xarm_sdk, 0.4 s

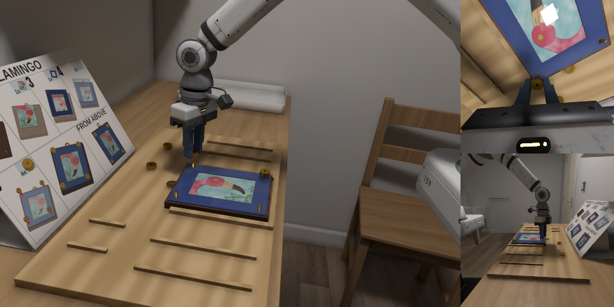R 669 -129 77, 1 -1 -100, 50 87 0, 24. Camera 543 618 444, 5 -90 -44, -99 -9 8
arm.set_servo_cartesian([669.4, -128.7, 77.1, -179.8, 0.6, 150.1])
arm.set_gripper_position(184)

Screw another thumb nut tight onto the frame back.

arm.set_servo_cartesian([668.0, -125.5, 69.7, -180.0, 0.3, 154.4])
arm.set_gripper_position(3)
